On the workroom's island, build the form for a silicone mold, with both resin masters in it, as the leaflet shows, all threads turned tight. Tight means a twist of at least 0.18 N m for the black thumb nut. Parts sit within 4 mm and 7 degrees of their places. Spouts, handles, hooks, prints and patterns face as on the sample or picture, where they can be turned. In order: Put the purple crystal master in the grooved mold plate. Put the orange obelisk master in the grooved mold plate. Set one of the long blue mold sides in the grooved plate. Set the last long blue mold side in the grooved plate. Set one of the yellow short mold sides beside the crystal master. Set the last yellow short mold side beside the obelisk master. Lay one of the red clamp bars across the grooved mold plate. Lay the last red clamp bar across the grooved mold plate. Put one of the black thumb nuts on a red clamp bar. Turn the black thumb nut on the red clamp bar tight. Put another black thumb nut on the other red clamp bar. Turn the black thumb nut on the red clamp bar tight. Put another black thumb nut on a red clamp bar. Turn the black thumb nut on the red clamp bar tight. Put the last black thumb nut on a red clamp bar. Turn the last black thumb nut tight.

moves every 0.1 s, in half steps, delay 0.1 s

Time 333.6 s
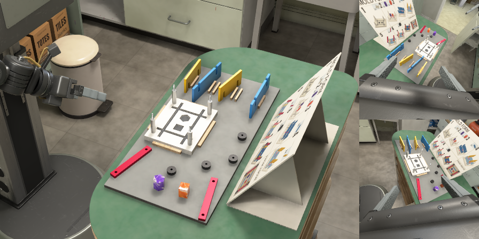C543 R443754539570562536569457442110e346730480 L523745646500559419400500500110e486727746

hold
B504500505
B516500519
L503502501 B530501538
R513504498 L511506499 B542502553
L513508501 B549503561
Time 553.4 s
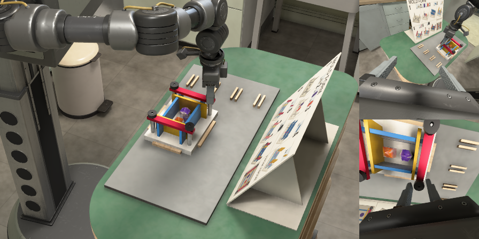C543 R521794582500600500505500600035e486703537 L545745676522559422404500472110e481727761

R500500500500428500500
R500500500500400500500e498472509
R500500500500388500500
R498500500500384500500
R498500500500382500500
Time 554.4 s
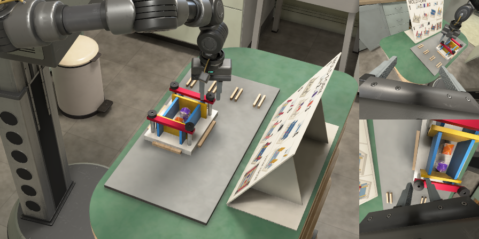C543 R521794582500600500400500494035e485692542 L545745676522559422404500472110e481727761

R500500498500380500500e497486507
R500500500500380500500e500498500
R500500498500382500500e502506498
R500500500500382500500
R500500500500382500500e500500500
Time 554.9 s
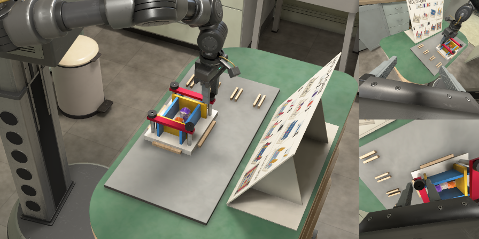C543 R521794582500600500455500411035e485689544 L545745676522559422404500472110e481727761

R500500500500382500500e501506496
R500500500500380500500
R500500500500380500500e498496498
R500498500500382500500e500500498
R498500500500382500500e499502494
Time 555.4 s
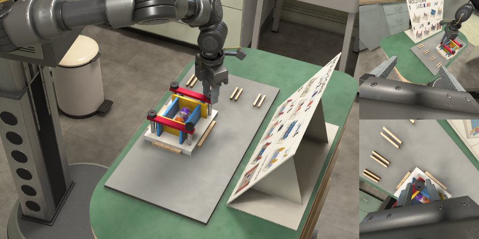C543 R521794582500600500554500416035e485689545 L545745676522559422404500472110e481727761

R500500498500380500500e499500496
R500500498500382500500e500500498
R500500500500382500500e500500500
R498500500500382500500e500500500
R500500500500382500500e500498502
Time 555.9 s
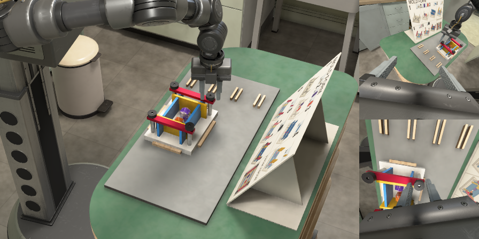C543 R521794582500600500600500505035e485689544 L545745676522559422404500472110e481727761

R500500500500380500500
R500500500500384500500
R500498500500408500500
R500498500500438500500
R498500500500466500500
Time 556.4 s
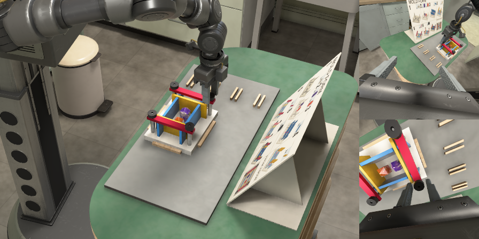C543 R521794582500600500552500586035e484686547 L545745676522559422404500472110e481727761

hold
R500500498
hold
hold
R500500500500500500465
hold
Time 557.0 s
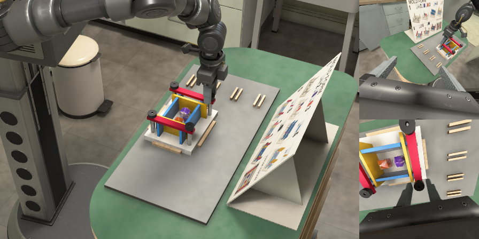C543 R521794582500600500538500592035e484685547 L545745676522559422404500472110e481727761

hold
hold
R500500500500520500500
R500500500500554500500
R500500500500586500500
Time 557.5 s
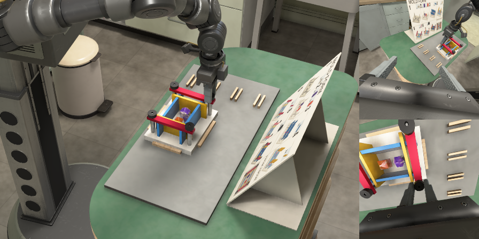C543 R521794582500600500542500591025e484685547 L545745676522559422404500472110e481727761

R500500500500608500500
R500500500500616500500
R500500500500618500500
R500500500500618500500
R498500500500618500500
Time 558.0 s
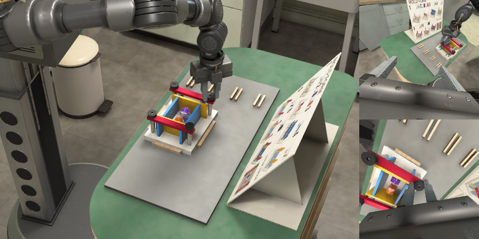C543 R521794582500600500597500523025e485692543 L545745676522559422404500472110e481727761

R498500500502618500500
R498500500502618500500
R498500500500618500500e502526487
R498500500502620500500
R498500500502620500500
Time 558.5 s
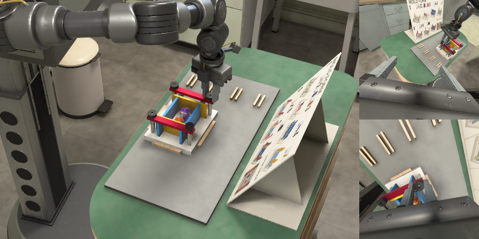C543 R521794582500600500569500428025e486699539 L545745676522559422404500472110e481727761

R498500500500620500500e499506492
R498500500500618500500e500496500
R498500500500618500500e500496502
R498500500500620500500e500500498
R498500500500618500500e500502500
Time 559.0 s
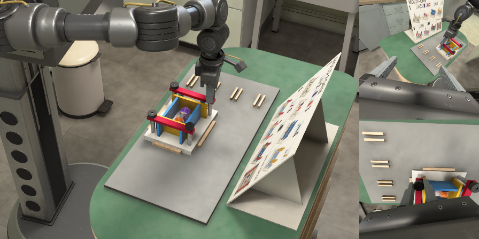C543 R522794581500600500471500404025e486701538 L545745676522559422404500472110e481727761

R498500500500618500500e500502498
R498500500500618500500e500502498
R498500500500618500500e501498504
R498500502500618500500e500500500
R498500502500618500500e500498502
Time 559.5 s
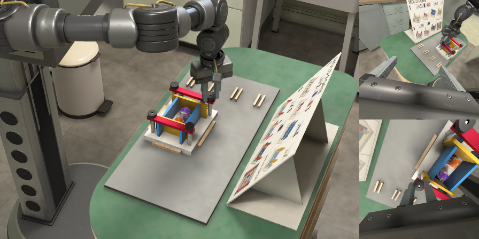C543 R521794581500600500403500477025e486702537 L545745676522559422404500472110e481727761

R498500502500620500500e500502500
R498500502500620500500e500500502
R498500502500618500500e500502500
R500500502500618500500e500498502
R500500500500618500500
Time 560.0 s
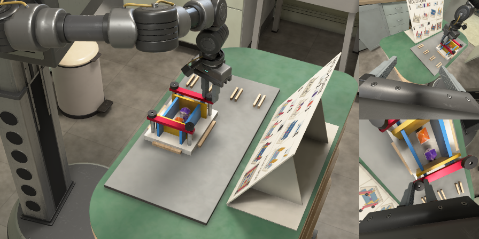C543 R521794581500600500431500573025e486702537 L545745676522559422404500472110e481727761

R500500500500604500500
R500500500500580500500e502516498
R500500500500548500510
R500500500500522500500
hold
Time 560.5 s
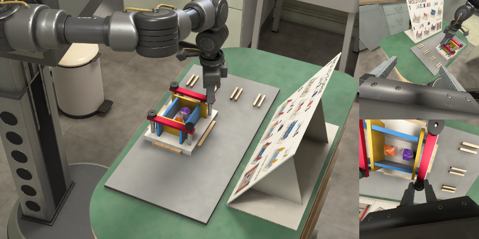C543 R521794582500600500502500600025e486704536 L545745676522559422404500472110e481727761

R500500500500498500500
hold
hold
hold
hold
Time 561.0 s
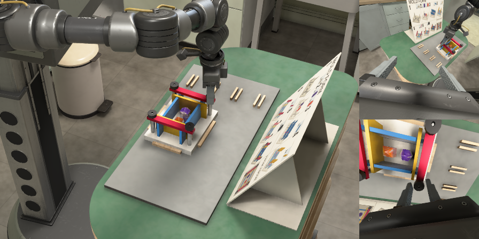C543 R521794582500600500504500600035e486704536 L545745676522559422404500472110e481727761

hold
R500498500498498500500
R500498500498496500500
R500498500500486500500
R500500500500448500500
R500500500500408500500
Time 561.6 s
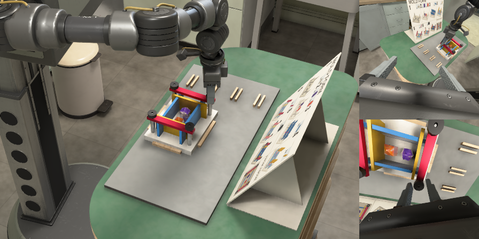C543 R521794582500600500496500600035e486704537 L545745676522559422404500472110e481727761

R498500500500386500500e498470509
R498500500500386500500
R500500500500408500500
R500498500500436502500
R500500498500468502500
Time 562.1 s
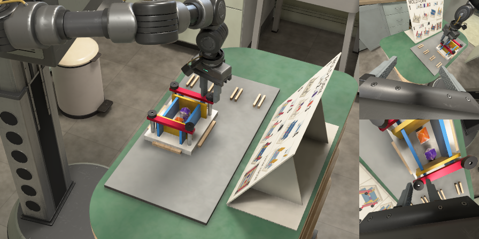C543 R521794582500600500420500561035e486698539 L545745676522559422404500472110e481727761

R500500500500488500500
R500500500
R500500500500500500465
hold
hold
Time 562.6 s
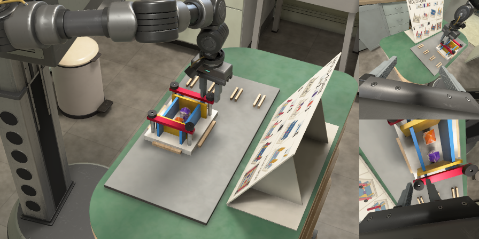C543 R521794582500600500415500553032e486698539 L545745676522559422404500472110e481727761

hold
hold
R498500500500504500500
R498500500500508500500
R498500500500516500500
R498500500500524500500
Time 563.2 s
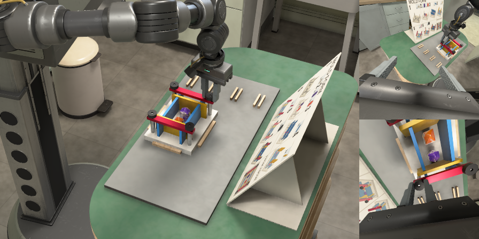C543 R521794582500600500417500555025e486698539 L545745676522559422404500472110e481727761

R498500500500524500500
R498500498500520500500
hold
hold
hold
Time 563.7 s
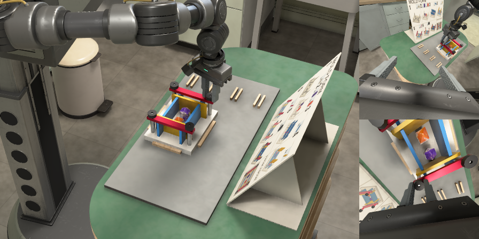C543 R521794582500600500425500566025e486699539 L545745676522559422404500472110e481727761

hold
R498500500500502500513
hold
hold
hold
hold
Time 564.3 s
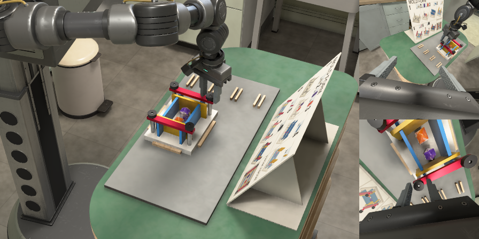C543 R521794582500600500426500567038e486699539 L545745676522559422404500472110e481727761

hold
R500488498500496500500
R499476496498490500500
R494462491496476501500e495460505
R490450488494458501500e491446506
R486436480491436504500e485432507
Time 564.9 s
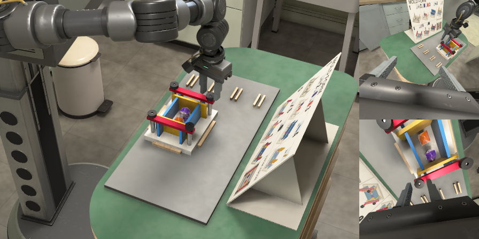C543 R521790581499600498421501561038e485695539 L545745676522559422404500472110e481727761

R481430473489420504540e479424508
R480430467486408503540
R477432462484402501540
R474438458484400499531
R471442454483400497500
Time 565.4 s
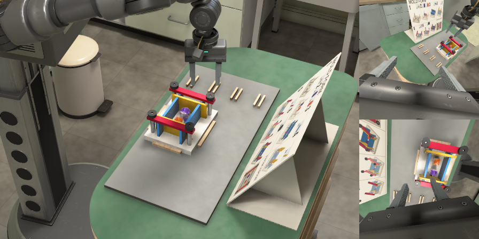C543 R516773574503599488400502495064e480676539 L545745676522559422404500472110e481727761

R471450453485402495500e452430462
R469458451486402492500e448438449
R466472449488402490500e446456431
R466488449490402490500e447476414
R469502455494412489500e453496411
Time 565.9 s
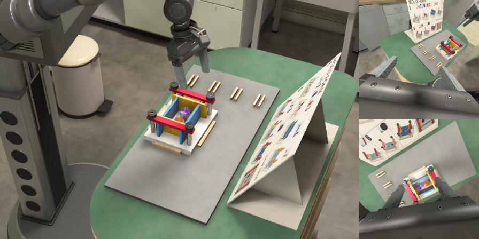C543 R509761562522597485440501420080e468661528 L545745676522559422404500472110e481727761

R475510464496426491500
R481514477497448492500
R489512486497466496500
R495508495500484498500
hold
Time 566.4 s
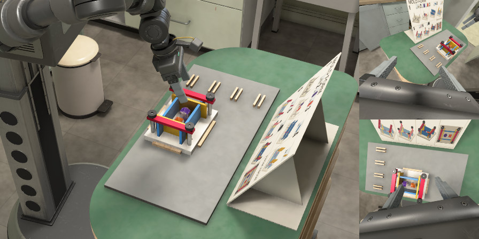C543 R503763554534594498494500400080e459662510 L544745675522559422404500472110e481726761

hold
hold
hold
hold
hold
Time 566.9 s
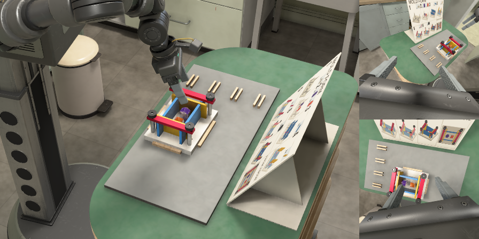C543 R503764554534594499496500400080e459663509 L545745676522559422404500472110e481726761

hold
hold
hold
hold
hold
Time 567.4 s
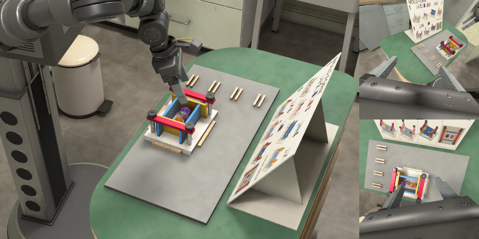C543 R503764554534594499496500400080e459663509 L545745676522559422404500472110e481726761

done
